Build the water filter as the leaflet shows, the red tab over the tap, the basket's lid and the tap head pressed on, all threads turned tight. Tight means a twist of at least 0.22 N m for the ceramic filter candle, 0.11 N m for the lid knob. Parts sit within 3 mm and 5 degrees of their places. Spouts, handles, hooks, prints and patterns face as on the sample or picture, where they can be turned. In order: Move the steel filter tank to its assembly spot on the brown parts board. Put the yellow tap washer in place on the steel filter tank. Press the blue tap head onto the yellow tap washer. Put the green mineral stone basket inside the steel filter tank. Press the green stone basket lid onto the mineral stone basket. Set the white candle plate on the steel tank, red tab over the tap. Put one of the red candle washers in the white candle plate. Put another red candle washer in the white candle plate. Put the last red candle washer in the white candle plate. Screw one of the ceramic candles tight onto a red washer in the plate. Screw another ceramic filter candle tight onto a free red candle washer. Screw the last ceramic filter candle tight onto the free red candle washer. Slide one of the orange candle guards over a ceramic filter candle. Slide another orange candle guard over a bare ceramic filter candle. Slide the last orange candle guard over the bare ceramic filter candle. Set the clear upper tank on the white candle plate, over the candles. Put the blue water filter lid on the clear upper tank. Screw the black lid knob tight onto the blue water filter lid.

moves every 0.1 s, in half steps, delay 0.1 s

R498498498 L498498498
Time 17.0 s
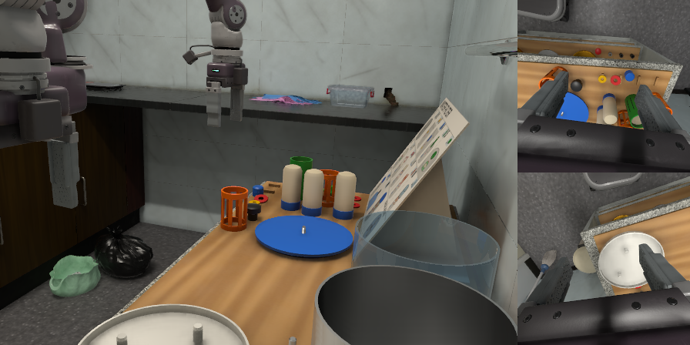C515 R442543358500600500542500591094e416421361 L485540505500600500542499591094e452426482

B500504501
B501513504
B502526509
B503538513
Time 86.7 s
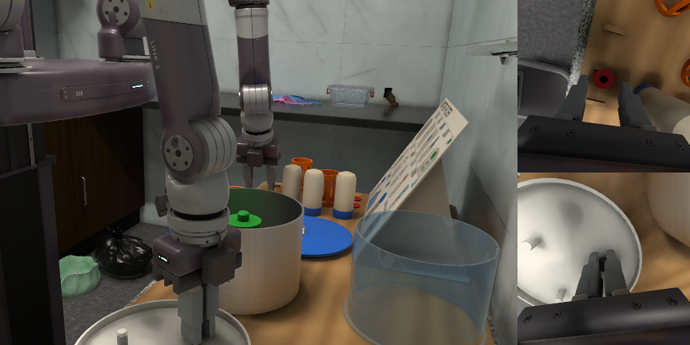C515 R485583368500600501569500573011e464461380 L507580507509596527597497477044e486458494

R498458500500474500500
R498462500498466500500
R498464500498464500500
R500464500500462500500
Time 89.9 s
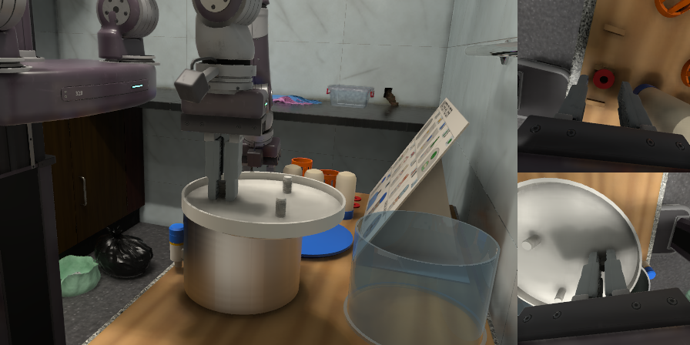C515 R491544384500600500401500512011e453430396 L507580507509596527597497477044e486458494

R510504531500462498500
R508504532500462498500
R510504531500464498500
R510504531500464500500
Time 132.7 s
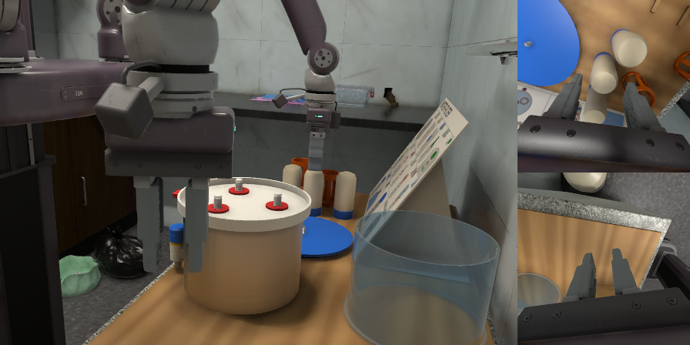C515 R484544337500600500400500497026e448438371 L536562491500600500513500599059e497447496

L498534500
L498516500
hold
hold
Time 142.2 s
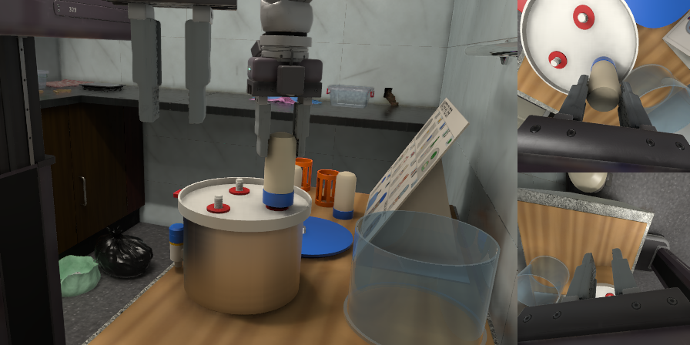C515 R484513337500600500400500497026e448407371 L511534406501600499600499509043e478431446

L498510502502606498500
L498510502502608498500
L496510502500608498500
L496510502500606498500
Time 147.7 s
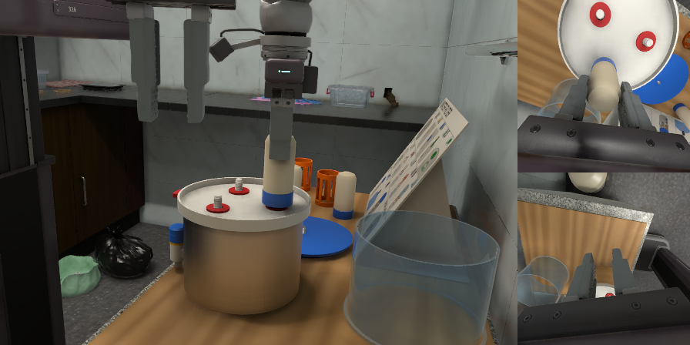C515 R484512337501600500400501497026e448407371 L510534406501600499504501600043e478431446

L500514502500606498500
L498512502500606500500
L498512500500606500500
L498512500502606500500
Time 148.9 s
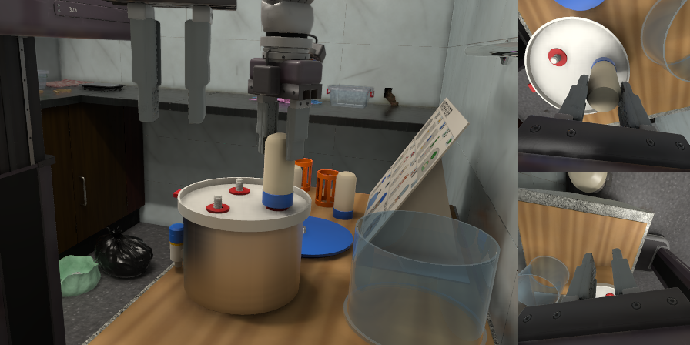C515 R484513337500600500400500497026e448407371 L511535405501600499562499422043e478432446

L494510502500606500500
L494510504500606500500
L494510504500606500500
L494510504500602498500
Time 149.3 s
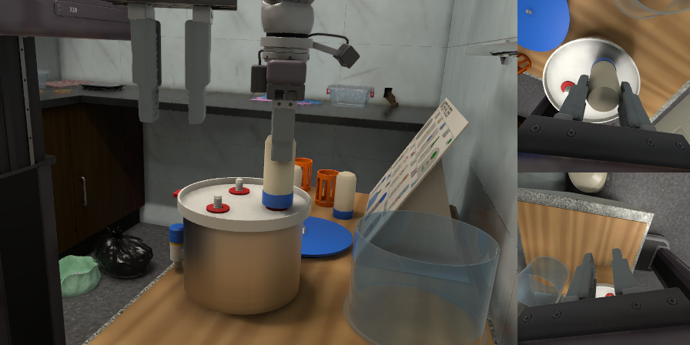C515 R484513337500600500400500497026e448407371 L511535405501600499489499401043e478432446

L494510504500592498500
L494510504500560500500
L494510504500526502510
L494510506500508502508
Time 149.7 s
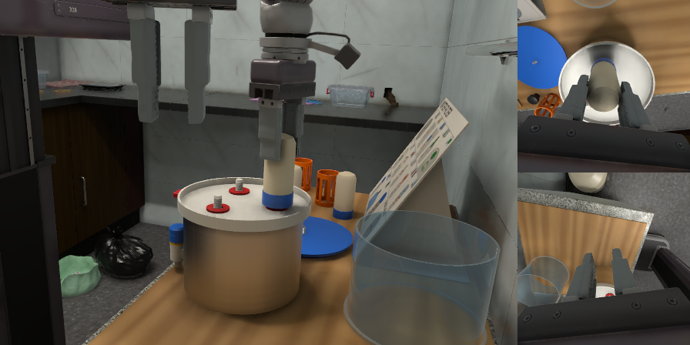C515 R484513337500600500400500497026e448407371 L511535405501600499439500420046e477431446

L498502502500500500500
L498492504500484500500
L498486504500466500500
Re502504498 L498490504500434500500e504490496
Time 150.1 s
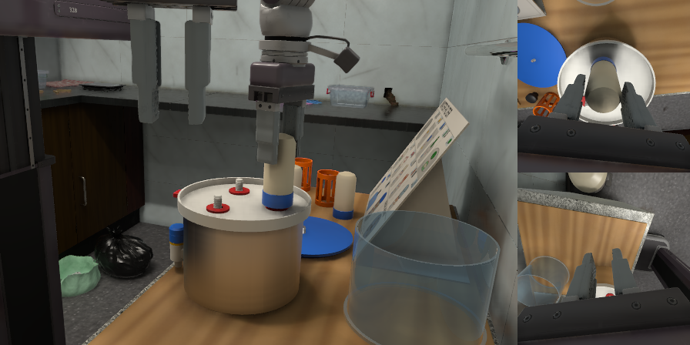C515 R484513337500600500400500497026e448407371 L510536405501600500445500417051e477432446

L500496502500406500500
L500500502500394500500
L500498502498392500500
L498498502498390500500
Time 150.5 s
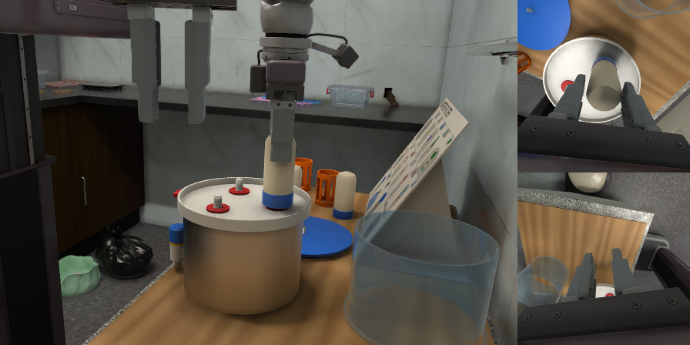C515 R484513337500600500400500497026e448407371 L511535405500600500500500400051e478430446

L498498504500390500500
L498498504500390500500
L498498502500390500500
L498498502500392500500
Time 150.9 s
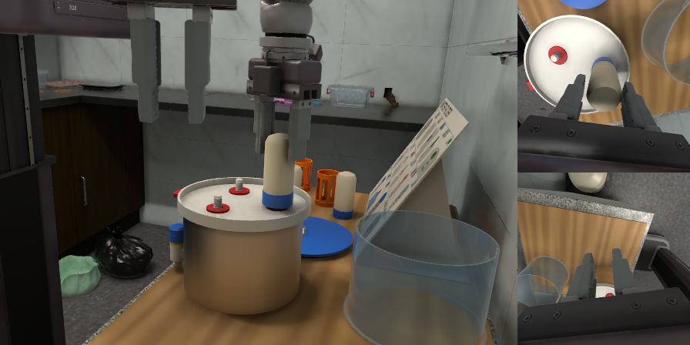C515 R484513337500600500400500497026e448407372 L511535406501600499579499439051e478430446

L498498502500392500500
L498498502500390500500
L498498504498390502500
L498498504498392500500
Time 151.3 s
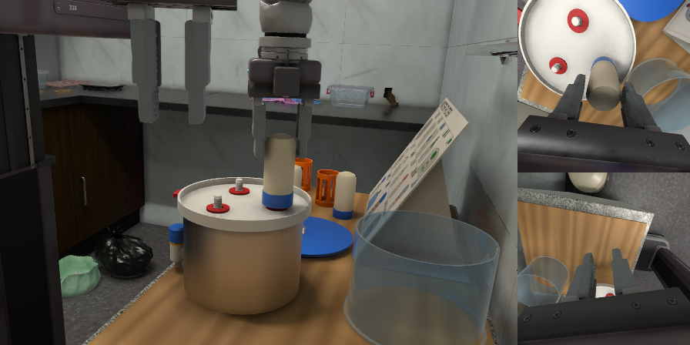C515 R484513337500600500400500497026e448407372 L511535405501600500600499506051e478430446

L498498502500392500500
L498498502500390502500
L498498502498390500500
L498498502498390500500
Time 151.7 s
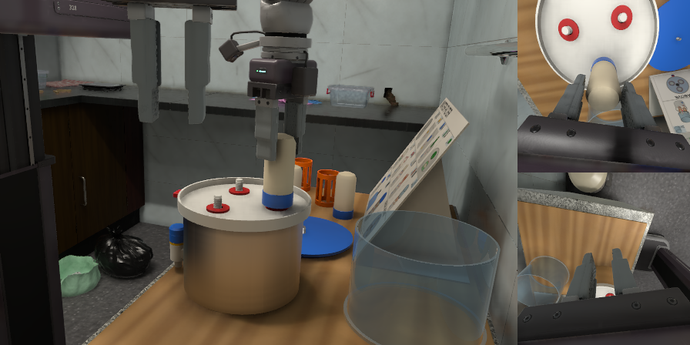C515 R484513337500600500400500497026e448407372 L511535405501600499556500583051e478430446

L498498504500392500500
L498498504500392500500
L498498502498394500500
L498498502498412500500
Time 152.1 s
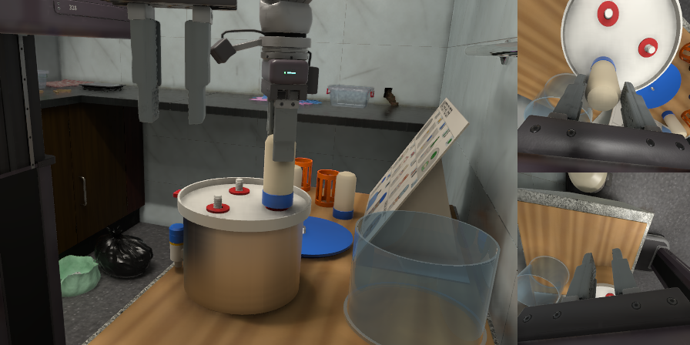C515 R484513337500600500400500497026e448407372 L510535405501600499479501598051e478430446

L498498502500438500500
L498498502500466500500
hold
hold
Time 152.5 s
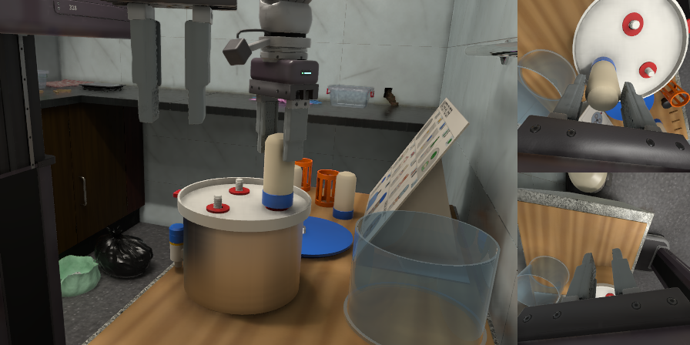C515 R484513337500600500400500497026e448407372 L510535405501600499443501582051e478430446

L498498504500502500488
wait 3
L500498502500500500494
hold
hold
L498506502500514500500
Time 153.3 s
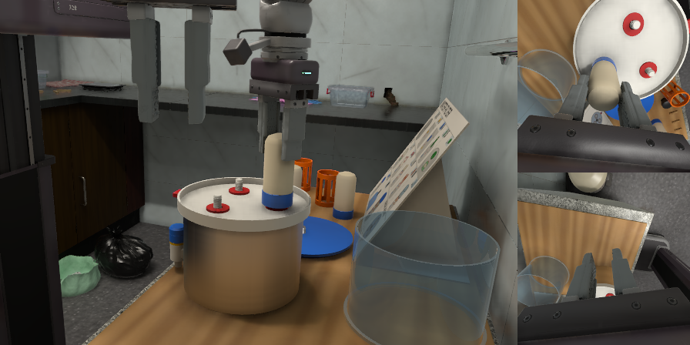C515 R484513337500600500400500497026e448407372 L510535405501600499444501583043e478430446

L498512502500536500500
L498514504500566500500
L498514504500590500500
L498514504500602500500
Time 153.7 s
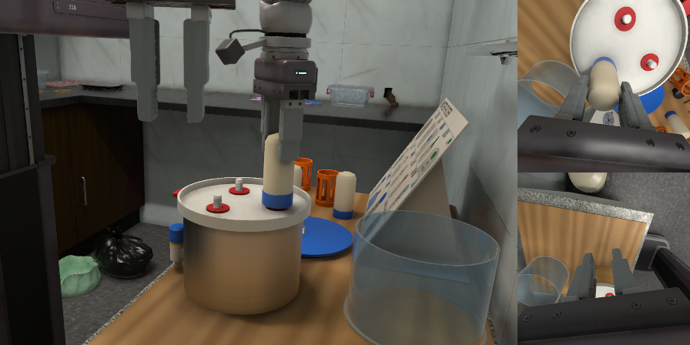C515 R484512337501600500400501497026e448407371 L510535405501600499459501591043e478431446

L498514502500606500500
L498514502500606500500
L498514502500606500500
L498514502500606498500
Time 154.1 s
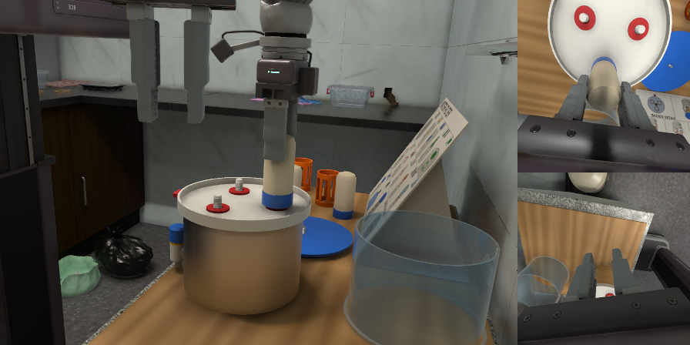C515 R484513337501600500400501497026e448407371 L510535406501600499541500591043e478431446

L498514502500606498500
L498512502500606500500
L498512502502606500500
L498512502502606500500
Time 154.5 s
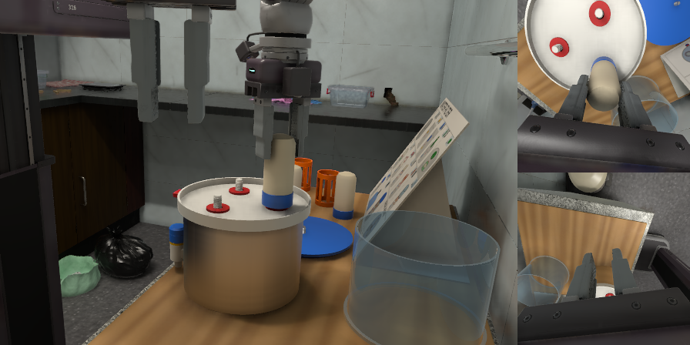C515 R484513337501600500400501497026e448407371 L511535406501600499593500536043e478431446

L498512502500606498500
L498512502500606498500
L498512502500606498500
L498512502500606498500
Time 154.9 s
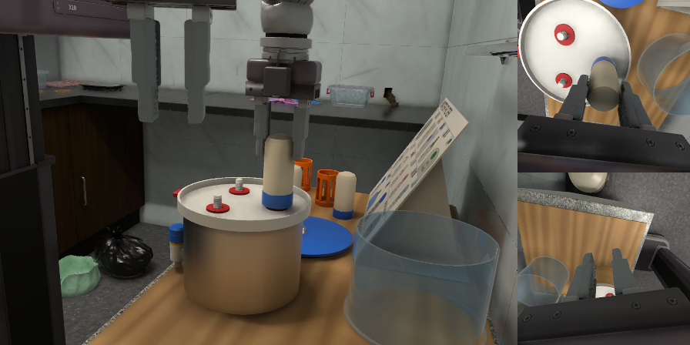C515 R484513337500600500400500497026e448407371 L511535406500600499592499460043e478431446

L498512502500608498500
L496512502500608498500
L496512502500606498500
L496512502500606498500
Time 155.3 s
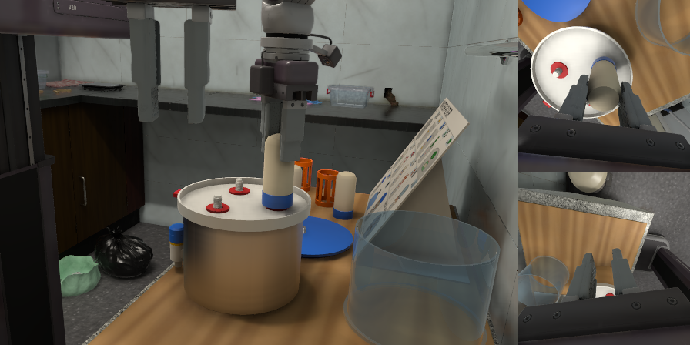C515 R484513337501600500400500497026e448407371 L511535406500600499536499407043e478431446

L496512502500606498500
L496512502500602498500
L496512502500592500500
L496512502500560500500
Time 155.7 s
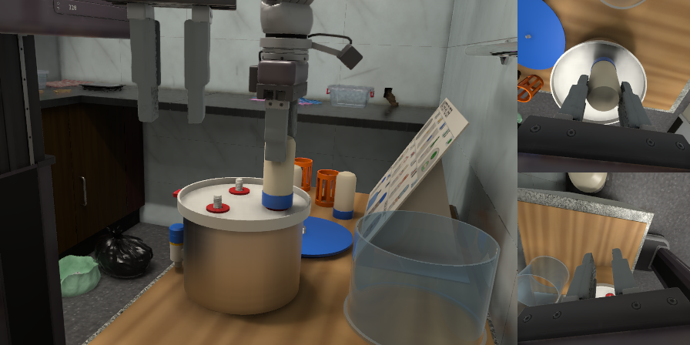C515 R484513337501600500400500497026e448407371 L511535405501600499462500408043e478431446

L496510504500526500510
L496510504500508500508
L498508502
hold
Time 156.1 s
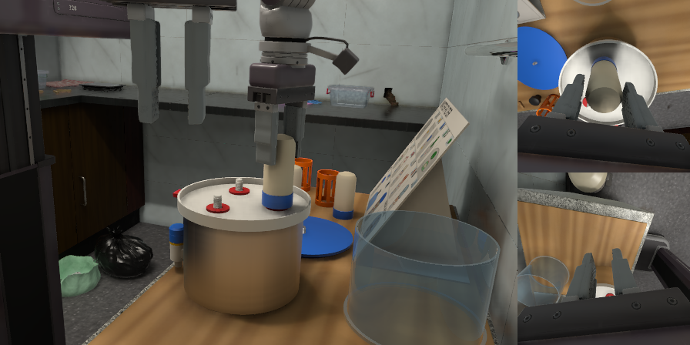C515 R484513337500600500400500497026e448407371 L510537406501600500438500422051e478432446

L498496504500498500500
L498490504500484500500
L498486502498466500500
L498490502498436500500
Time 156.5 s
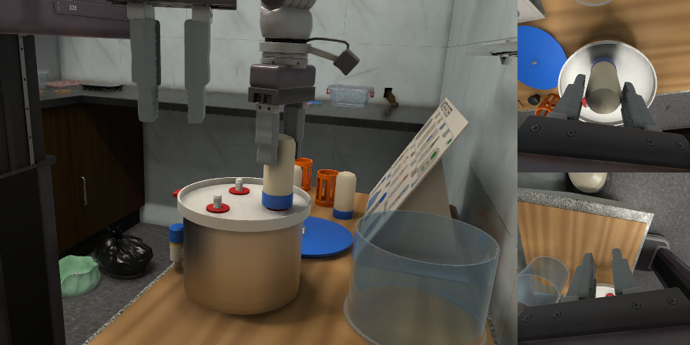C515 R484512337501600500400501497026e447407372 L511536406501600500442500419051e478432446

L498496502500408500500
L498500504500396500500
L498498502500396500500
L498498504500396500500
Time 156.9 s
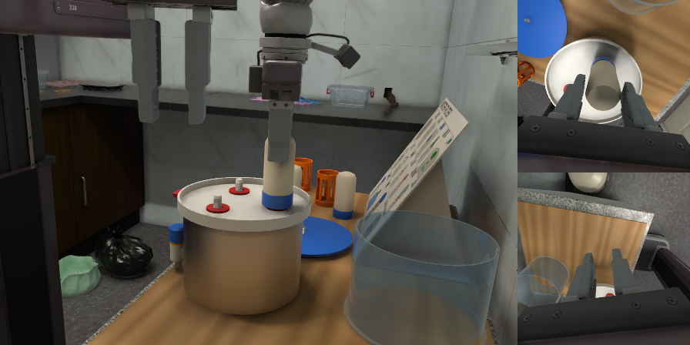C515 R484513337500600500400500497026e448407372 L511535405501600499498499400051e478431446

L498498502500394500500
L498500502500394502500
L498498502500394502500
L500498504500394500500
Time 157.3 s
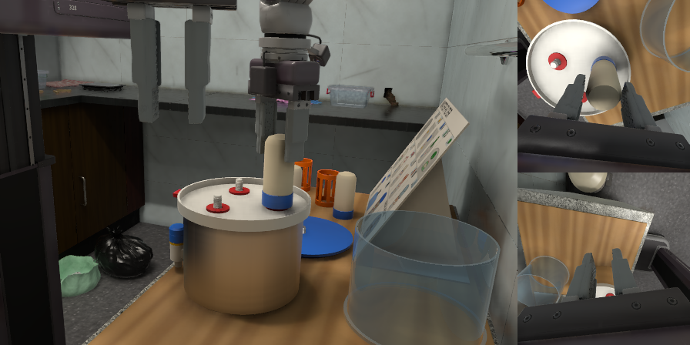C515 R484513337500600500400500497026e448407372 L510535405501600499569499428051e478431446

L498498504500394500500
L498498502498394500500
L498498502498396500500
L498498502500396500500
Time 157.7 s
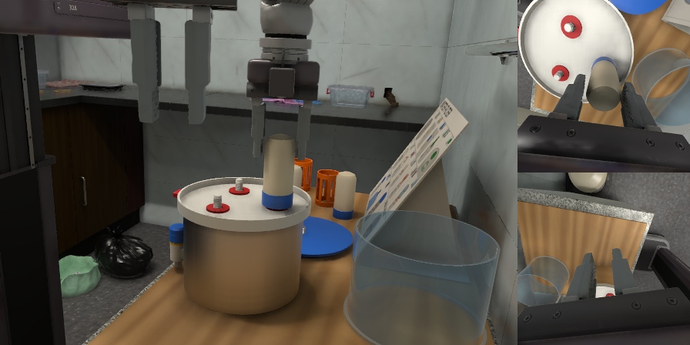C515 R484513337500600500400500497026e448407372 L511535405501600499600499498051e478431446

L498498502500394500500
L498498502500394500500
L498498504500394500500
L498498504498394500500
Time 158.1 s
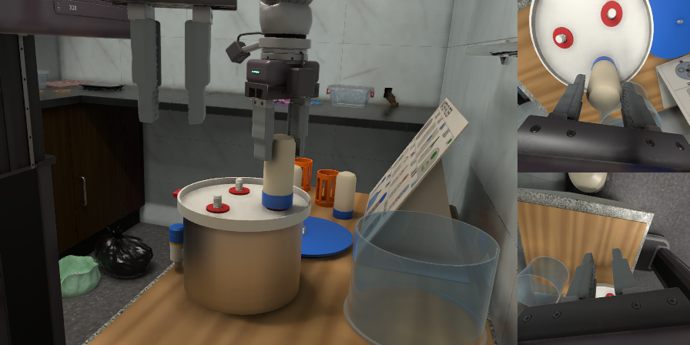C515 R484513337500600500400500497026e448407372 L510535405501600499572500569051e477431446

L498498502498394500500
L500498502500396502500
L498498502500396502500
L498498502500394500500
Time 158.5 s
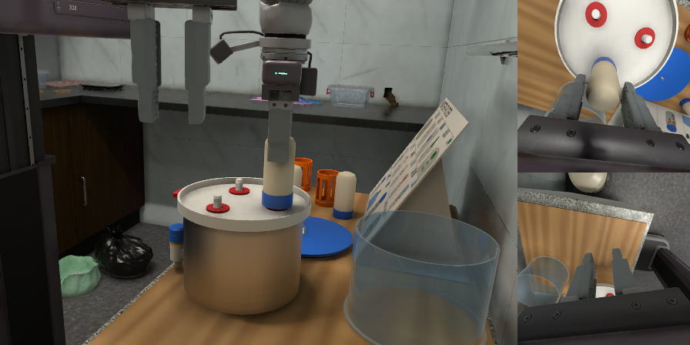C515 R484513337500600500400500497026e448407372 L510535405501600500502500600051e478431446

L498498504500394500500
L498498504498394500500
L498498502498394500500
L498498502500396500500
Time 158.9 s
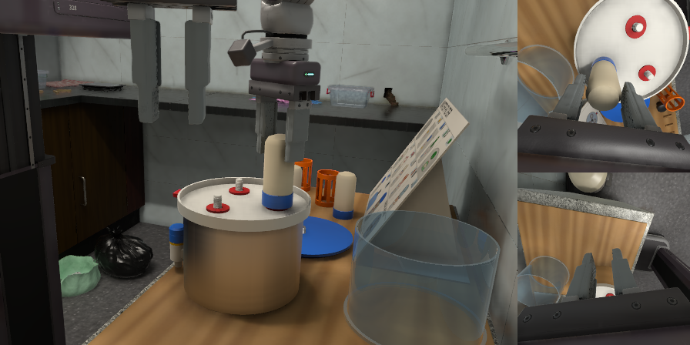C515 R484513337500600500400500497026e448407372 L510535405500600499430501572051e478431446

L498498502500396500500
L498498502500394500500
L500498502500398500500
L500498504500416500500
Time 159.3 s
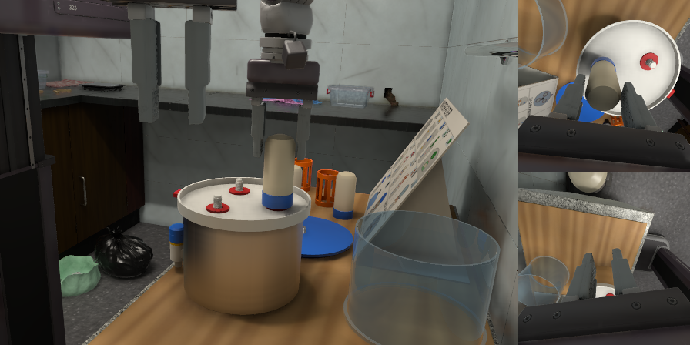C515 R484513337500600500400500497026e448407372 L510535405500600499401500512051e478431446

L498498504500440500500
L498498504500468500500
L498498502
L498500502500498498500
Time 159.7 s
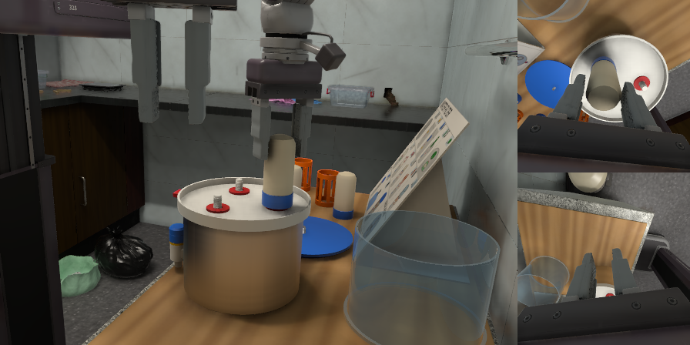C515 R484513337500600500400500497026e448407372 L511535405500600499410500457051e478431446

L498500502500500498488
hold
hold
hold
